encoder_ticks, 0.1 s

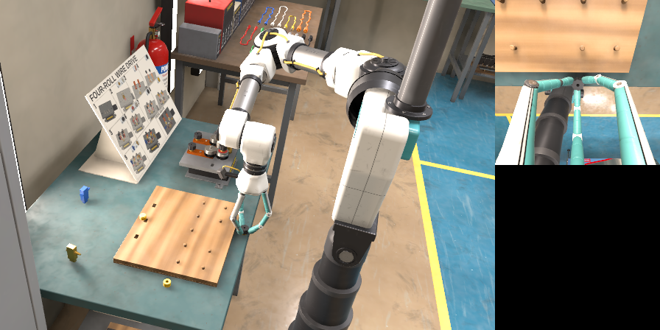R joints 82 40 -110 131 -113 76 29, 269 -93 20, 0 0 -100, -41 -91 0, 19, tips 0 -15 199, 14 8 200, -14 7 199. Torso joints 433. Camera 86 879 918, 17 -80 -57, -95 -29 12
2976,2505,796,3535,766,2908,2376,19,0,-15,199,14,8,200,-14,7,199,433

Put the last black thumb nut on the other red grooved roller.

2982,2509,798,3538,773,2910,2367,4,0,-5,195,-3,-2,193,2,-1,193,433
